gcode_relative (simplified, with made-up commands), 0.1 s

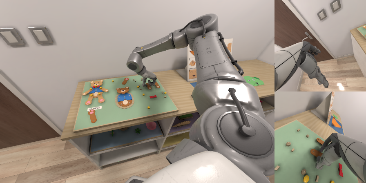R 549 -451 30, 0 0 -100, -40 -92 0, 8, tips 17 33 123, 19 67 123, 7 47 74, -11 43 66. L 564 368 335, 0 0 -100, -100 0 0, 104, tips 9 10 133, 25 -112 135, 6 -113 135, -11 -113 131. Base. Head -35 42. Camera 123 -48 499, 61 -43 -67, -57 -82 0

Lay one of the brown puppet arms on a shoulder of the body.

T1 G91 G1 X0.0 Y0.0 Z0.0 A0.0 B0.0 C0.0 S0.0
T1 M100 (middle) 0.0 0.0 -0.9
T1 M100 (ring) 0.0 1.0 -1.1
